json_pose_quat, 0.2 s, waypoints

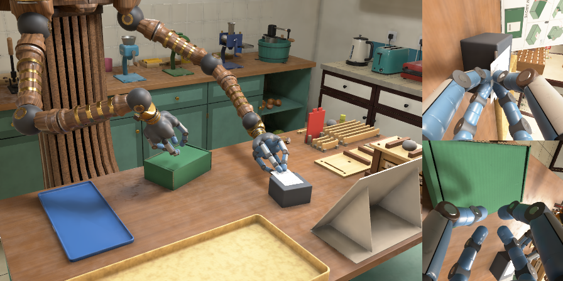R 700 -53 162, -4 61 -79, 66 61 44, 30, tips 0 -25 179, 25 0 179, 0 25 179, -25 0 179. L 1015 202 78, 83 -42 -37, 56 51 66, 7, tips 0 13 179, 13 0 180, 1 -13 181, -13 1 180. Base. Camera 1764 -1063 807, -61 69 -39, 75 67 2
{"right": {"position": [0.700, -0.053, 0.162], "rotation": [0.135, -0.327, -0.887, -0.297], "gripper": 0.030, "thumb": [0.000, -0.025, 0.179], "index": [0.025, 0.000, 0.179], "middle": [0.000, 0.025, 0.179], "ring": [-0.025, 0.000, 0.179]}, "left": {"position": [1.015, 0.202, 0.078], "rotation": [0.553, 0.488, 0.670, 0.087], "gripper": 0.007, "thumb": [0.000, 0.013, 0.179], "index": [0.013, 0.000, 0.180], "middle": [0.001, -0.013, 0.181], "ring": [-0.013, 0.001, 0.180]}, "base": [0.000, 0.000, 0.000]}

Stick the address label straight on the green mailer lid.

{"right": {"position": [0.700, -0.052, 0.162], "gripper": 0.029, "thumb": [0.000, -0.024, 0.179], "middle": [0.000, 0.024, 0.179]}, "left": {"rotation": [0.553, 0.493, 0.666, 0.085], "gripper": 0.000, "thumb": [0.000, 0.002, 0.174], "index": [0.000, 0.000, 0.172], "middle": [-0.001, 0.000, 0.172], "ring": [0.000, 0.000, 0.171]}}
